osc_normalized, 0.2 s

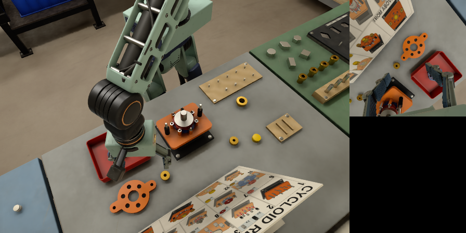R 344 -437 111, 0 0 -100, -72 -69 0, 108. Base. Camera 566 -515 682, -39 36 -85, 73 69 -4

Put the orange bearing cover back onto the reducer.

[0.033, -0.251, -0.122, 0.001, 0.001, -0.171, -0.57, 0.000, 0.000, 0.000]
